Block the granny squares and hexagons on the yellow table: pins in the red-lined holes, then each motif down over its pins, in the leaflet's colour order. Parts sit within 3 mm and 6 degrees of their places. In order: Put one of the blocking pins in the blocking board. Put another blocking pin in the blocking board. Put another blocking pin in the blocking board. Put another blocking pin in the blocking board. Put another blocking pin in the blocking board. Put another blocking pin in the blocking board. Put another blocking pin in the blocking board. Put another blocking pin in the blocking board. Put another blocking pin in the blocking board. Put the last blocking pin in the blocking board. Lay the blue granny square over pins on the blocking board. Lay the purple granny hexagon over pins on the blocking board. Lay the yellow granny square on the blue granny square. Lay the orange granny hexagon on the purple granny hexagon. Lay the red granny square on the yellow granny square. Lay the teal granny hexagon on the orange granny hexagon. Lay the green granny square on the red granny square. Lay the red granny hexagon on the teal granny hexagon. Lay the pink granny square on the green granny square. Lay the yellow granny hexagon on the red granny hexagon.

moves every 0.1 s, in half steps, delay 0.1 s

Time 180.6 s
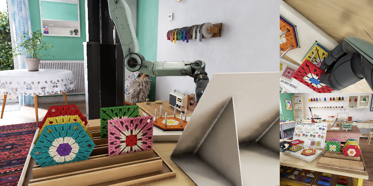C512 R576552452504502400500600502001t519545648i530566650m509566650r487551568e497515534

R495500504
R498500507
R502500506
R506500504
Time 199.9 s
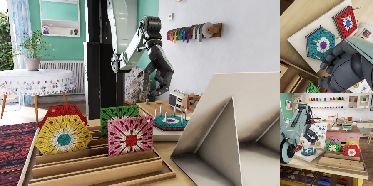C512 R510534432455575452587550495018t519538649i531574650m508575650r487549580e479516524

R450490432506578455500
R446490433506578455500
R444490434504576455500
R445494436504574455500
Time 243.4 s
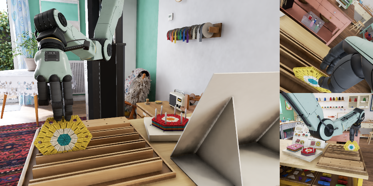C512 R451540375500600500533500406018t519538649i531575650m508574650r486549580e456499484

hold
hold
Rt500502500i500498500m500498500
Rt500505500i500494500m500495500
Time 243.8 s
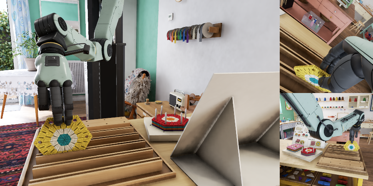C512 R451542375500600500533500406018t519538649i531575650m508574650r486549580e457499485

hold
Rt500505500i500494500m500495500
Rt500504500i500494500m500495500
Rt500504500i500494500m500495500
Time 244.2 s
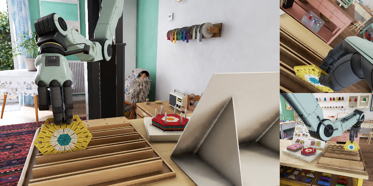C512 R451542375500600500533500406007t519543649i531569650m508569650r486549580e457499485

Rt501500500i500498499m500495500
Rt501504499i499497499m500499499
Rt501510497i499496498m499498498r500500498
Rt501515495i498494498m499496497r500500496
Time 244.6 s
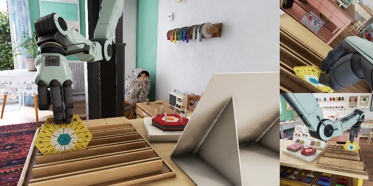C512 R451542375500600500533500406003t519543649i531565650m509565650r486549580e457499485

Ri498493497
Rm500494498r500500497
Ri499492497r500500497
Rr500500497
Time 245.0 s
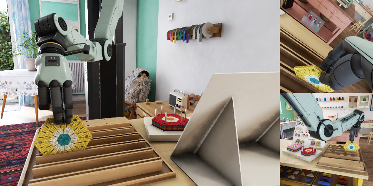C512 R451542375500600500533500406001t519545648i531565650m508566650r486549575e457499485

Rr500501497
Ri498493498m499495497r500501497
R501490502
R501472502r500501497
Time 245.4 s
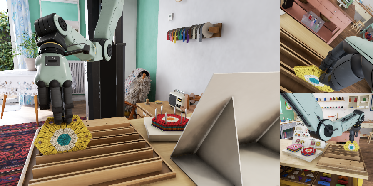C512 R451541375500600500533500406001t519545649i531565650m508565650r486550571e457499485

R500440500
R500410500
R504402505501498502500r500501498
R510410513500492506500
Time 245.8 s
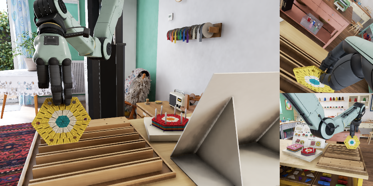C512 R452526376500600499533499406001t519545648i531565650m508566650r486551569e456497483

R525442537500480517500
R544476562501468530500
R566504590500452543500
R580518610497440553500
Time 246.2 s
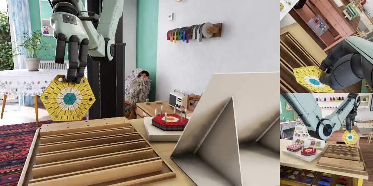C512 R458516386483598496550505413001t519545648i531565650m508566650r486552567e460499484

R587526618497432557500
R589528618496430560500
R584526609495432558500
R580526600496434555500
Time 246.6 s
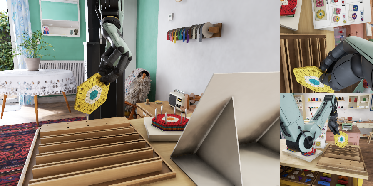C512 R476521410449582473579531447001t519545648i531565650m508566650r486552567e472511504

R575526587494438552500
R571526577493442548500
R571524571493442548500
R570524563491442549500
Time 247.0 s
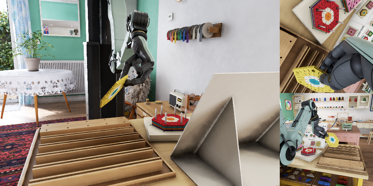C512 R492525428441557442577561481001t519545648i531565650m508566650r486552567e476517527

R568524559489444547500
R569524555488444546500
R568524548486444546500
R569528544484444547500
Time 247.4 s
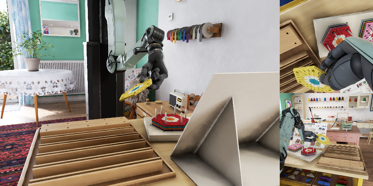C512 R506528438454533418556583502001t519545648i531565650m508566650r486552567e471518543

R573546542483442550500
R576566541482440552500
R564574533483448543500
R546572523486462531500
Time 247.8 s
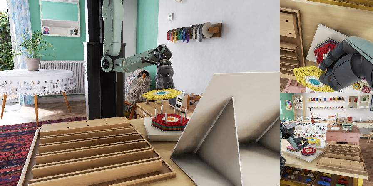C512 R524537447487508401517598506001t519545648i531565650m508566650r486552567e462518549

R527554513492478518500
R510530505497490508500
R501512502
R498504501502498499500
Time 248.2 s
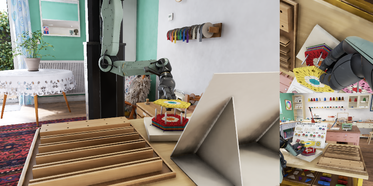C512 R532549450505499400500600499001t519545648i531565650m508566650r486552567e459518549

hold
hold
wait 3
R499500498
hold
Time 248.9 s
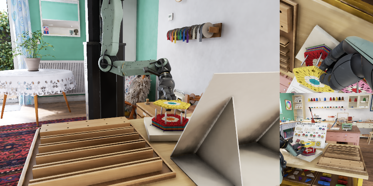C512 R532549450506500400500600500001t519545648i531565650m508566650r486552567e459517550

hold
R500504500502502499500
R500508500503502497500
R500512500505504496500
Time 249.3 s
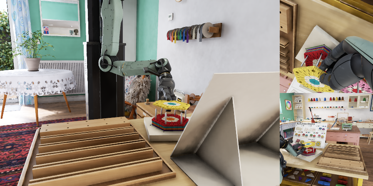C512 R532549450505501400500600501001t519545648i531565650m508566650r486552567e459518550

R500512500505504496500
R501510497503502497500
R499506496
R497502497
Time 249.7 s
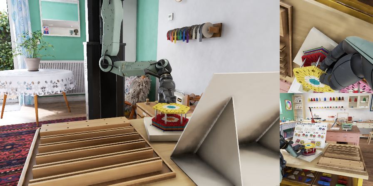C512 R532552450503504400503600504001t519545648i531565650m508566650r486552567e460518549

R494502502
R496502506
R498500507
R502500506
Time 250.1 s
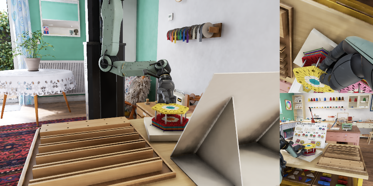C512 R531552450503504400503600504001t519545648i531565650m508566650r486552567e459518550

R506500504
R506500500
R506500498
R504502494
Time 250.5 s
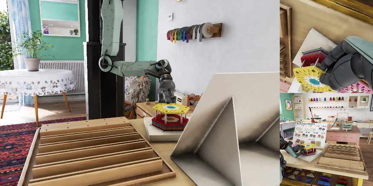C512 R532552451503504400503600504001t519545648i531565650m508566650r486552567e459518549

R502502493
R498500494
R495500498
R496504501
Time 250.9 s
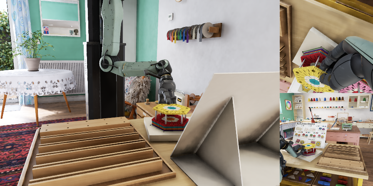C512 R532553450503504400503600504001t519545648i531565650m508566650r486552567e460518549

R498506505
R500508504
R501510502
R500506500
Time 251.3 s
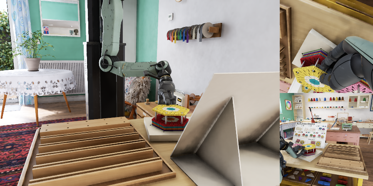C512 R532554450503504400503600504001t519545648i531565650m508566649r486552567e460518549

hold
hold
hold
R499504498511500500500
R501506497520500501500t500510497i499494498m500497499
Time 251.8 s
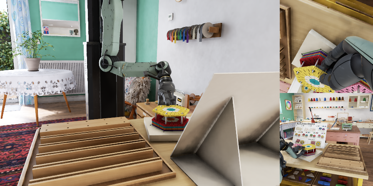C512 R532555450503505400504600505001t519545649i531565650m508565649r486552567e460518549

R501504497522500502500t500503499i500498499m500499500
R500502496524500501500t500501500i500501500m500501500
R500502494524500501500t500500499m500502500
R500502496522500502500i500501500
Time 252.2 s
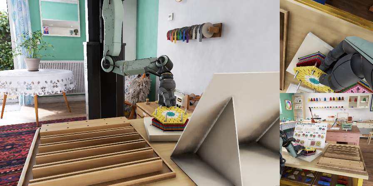C512 R532556450503522403503597522004t519543649i531565650m508566650r486552567e463518548

R501500497513500501500t500499500i500501500m500502500
Rt500497500i500504500m500504500
Rt500496500m500505500
Rt500497500m500506500
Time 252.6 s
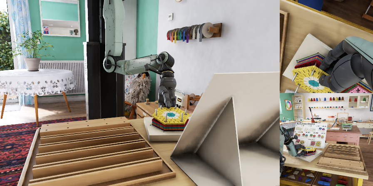C512 R532557450504530405502595530008t519541648i531568650m508567649r486552567e466518546

R499502503t501500500m500506501
R498502522t500502500
R498502544
R496500545t500501500m500500501
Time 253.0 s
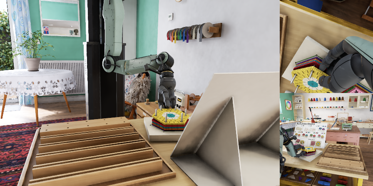C512 R531557453503530405502595530012t519540648i531570650m508573649r486552567e465518547

R498498533i500502500m500498500r500499503
R498500518m500498500r500497507
Rr500497508
Rr500498507
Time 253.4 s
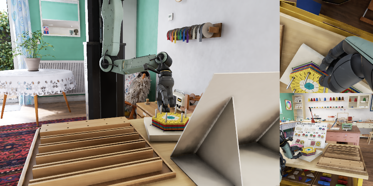C512 R531557460503530405502595530012t519541648i531571650m508572649r486550570e460518549

R500500500r500500505
Rr500500504
hold
R501496502t501496500i500503499m500504500
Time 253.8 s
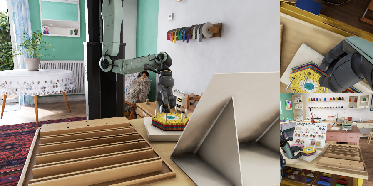C512 R531557460503530405502595530012t519541648i531572650m508571650r486548579e460518549

R501492504t501493500i500507499m500507500
R500476511t500490500i500510500m500510500
R498452522t500489500i500511500m500511500
R497434531t500489500i500511500m500511500
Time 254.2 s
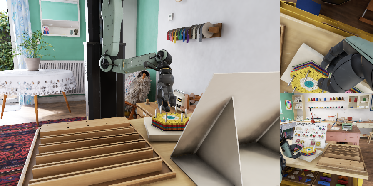C512 R531553462503530405502595530029t519532648i531580650m508580649r486548580e460518549

R499422535t500491500i500509500m500509500
R499420535
R499426530
R498444522
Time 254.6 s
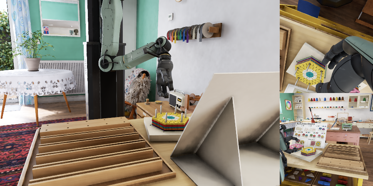C512 R531536470504530405502595531049t519522648i531591650m508591650r486548580e459518548

R499468513
R500486504
hold
hold
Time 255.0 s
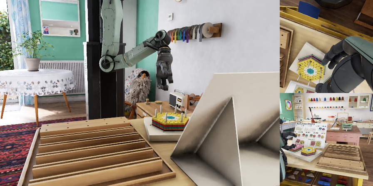C512 R530529472504530405502595530050t519522648i531591650m508591650r486548580e460518547

hold
hold
hold
hold
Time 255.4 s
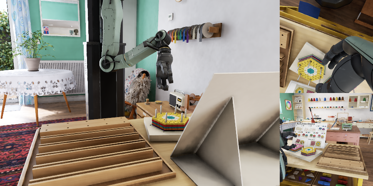C512 R530529472503530405502595530050t519522648i531591650m508591650r486548580e460518547

hold
hold
hold
hold
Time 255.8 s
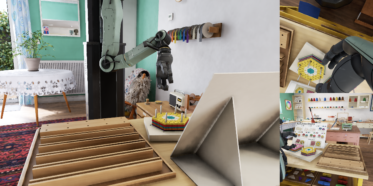C512 R530529472503530405502595530050t519522648i531591650m508591650r486548580e461518547

done
